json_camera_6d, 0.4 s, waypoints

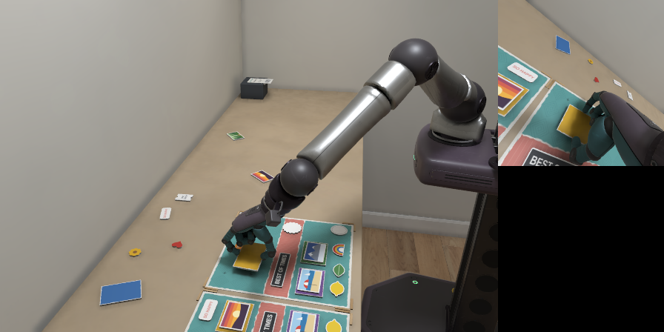R 2 206 1006, 6 90 44, -95 -8 31, 32, tips 15 14 112, 16 79 112, 6 45 63, -11 43 56, -22 42 51. Base. Camera 1439, -2 -90 -45
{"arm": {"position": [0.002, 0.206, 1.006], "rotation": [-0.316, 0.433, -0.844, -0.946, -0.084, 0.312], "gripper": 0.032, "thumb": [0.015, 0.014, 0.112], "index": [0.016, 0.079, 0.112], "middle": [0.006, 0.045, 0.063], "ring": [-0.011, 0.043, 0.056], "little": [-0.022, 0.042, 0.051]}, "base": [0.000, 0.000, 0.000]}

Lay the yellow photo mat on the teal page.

{"arm": {"position": [0.003, 0.236, 0.982], "rotation": [-0.233, 0.437, -0.869, -0.970, -0.041, 0.239], "gripper": 0.017, "thumb": [0.015, 0.020, 0.111], "index": [0.016, 0.073, 0.111], "middle": [0.006, 0.045, 0.063], "ring": [-0.011, 0.043, 0.055], "little": [-0.021, 0.042, 0.052]}, "base": [0.000, 0.000, 0.000]}
